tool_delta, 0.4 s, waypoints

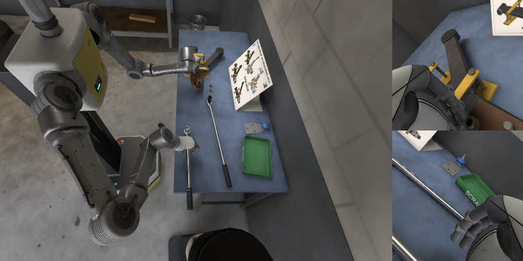R 9 878 390, 0 100 0, 97 0 25, 43, tips 14 21 134, 25 81 135, 7 80 136, -11 81 131. L 57 927 1015, 0 100 0, -43 0 -90, 2, tips 17 -42 133, 25 -62 135, 6 -59 134, -11 -47 60. Base. Camera 1025, 6 87 50, 100 -7 0

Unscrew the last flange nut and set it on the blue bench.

R498502502499501501501t500499500m500501500r500500500 L515503501500500393498t500498499i500503500m500498500r500501501 B500500498
